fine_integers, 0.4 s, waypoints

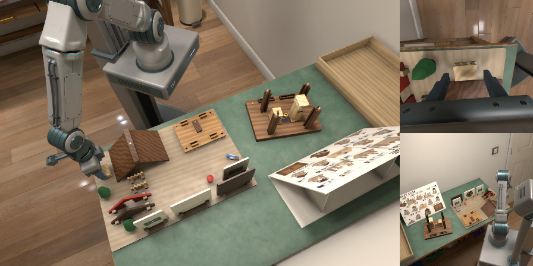R 98 -495 59, 0 0 -100, -76 65 0, 64. Base. Camera 583 -628 841, -24 43 -87, 92 39 -6
9815,-49544,5949,13197,-28485,40,6353,0,0,0

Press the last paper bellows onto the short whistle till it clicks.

10063,-49510,4026,13190,-28484,40,6353,1,-1,2
